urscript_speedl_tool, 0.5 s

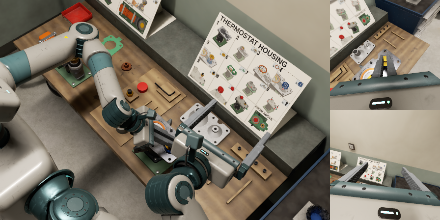R 162 752 446, 59 29 75, 79 0 -62, 128. L 25 1199 632, 65 76 2, 3 0 -100, 12. Base. Camera 2234, 0 84 54, 100 0 0

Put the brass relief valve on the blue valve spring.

speedl(in_tool([0.000, 0.000, 0.000, 0.00, 0.00, 0.00]), a=5) # right
rq_move(0) # right
speedl(in_tool([-0.006, 0.001, 0.006, 0.00, 0.00, 0.00]), a=5) # left
rq_move(204) # left
set_base([0.000, 0.000, 0.000])
